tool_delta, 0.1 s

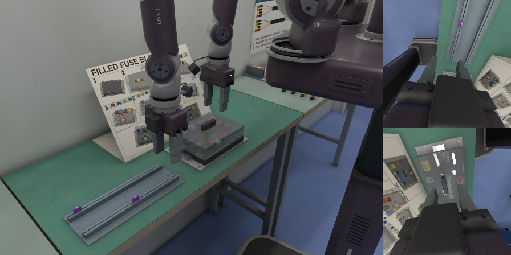R 78 403 862, -1 100 0, 73 0 -69, 50. L -57 418 614, 0 100 0, -73 0 69, 50. Base. Camera 554, 0 49 87, 100 -1 0

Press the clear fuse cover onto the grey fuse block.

R520513469500501500500 L500500500500500500500 B500500500
